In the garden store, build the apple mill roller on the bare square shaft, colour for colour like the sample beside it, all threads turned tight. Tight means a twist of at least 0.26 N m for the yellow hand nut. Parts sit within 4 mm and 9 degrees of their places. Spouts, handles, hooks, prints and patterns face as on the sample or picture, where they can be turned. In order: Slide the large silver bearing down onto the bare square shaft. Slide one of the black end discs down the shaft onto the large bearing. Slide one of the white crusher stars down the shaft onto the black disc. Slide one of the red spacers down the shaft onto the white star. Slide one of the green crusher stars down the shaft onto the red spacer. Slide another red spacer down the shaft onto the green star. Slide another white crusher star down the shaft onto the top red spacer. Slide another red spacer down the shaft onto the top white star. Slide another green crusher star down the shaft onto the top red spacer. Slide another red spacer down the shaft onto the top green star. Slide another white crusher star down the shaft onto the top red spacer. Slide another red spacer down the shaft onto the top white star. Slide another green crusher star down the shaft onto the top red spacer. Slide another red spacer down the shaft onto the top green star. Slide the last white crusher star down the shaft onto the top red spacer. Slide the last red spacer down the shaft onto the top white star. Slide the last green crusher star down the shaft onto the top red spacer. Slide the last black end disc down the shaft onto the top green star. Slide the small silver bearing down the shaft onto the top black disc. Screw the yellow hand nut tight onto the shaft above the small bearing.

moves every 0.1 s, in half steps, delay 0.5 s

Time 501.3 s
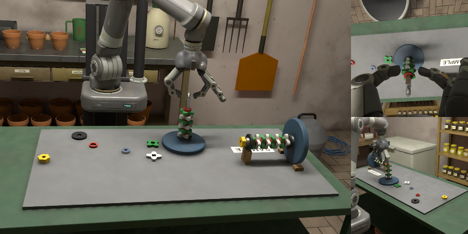C524 R523630586500600500600500507040t500467658i530624658m500531660r470625657e456550656

R448478408502526501500
R444500405500526500500
R448520408500524500500
R453544420500524500500
R461570433500526500500
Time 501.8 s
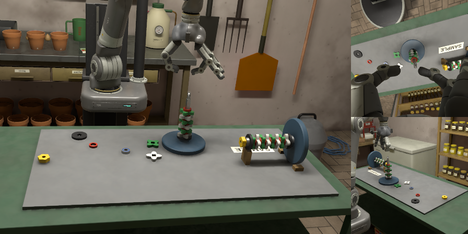C524 R517607579500600500599500488041t500467658i530624657m500531660r470624657e455550656

R469588449498526501500
R478598462498524501500e508508488
R484602475498524499500
R490606483498524499500
R493608490498524499500
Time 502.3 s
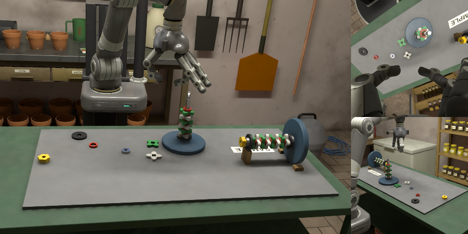C524 R503613555500600501593500464041t500467658i530624657m500531660r470624657e457555642

R497606495498524499500
R499598498498518499500
R500580500498510499500
R499556502
R499534502500502500500
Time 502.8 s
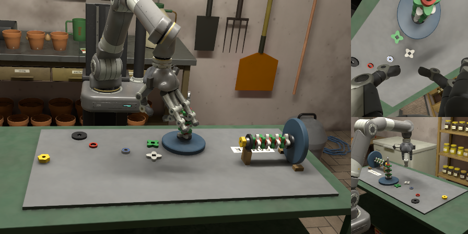C524 R498640547500600501582500443041t500467658i530624657m500531660r470624657e459559637

R500514500
hold
hold
hold
R500510500
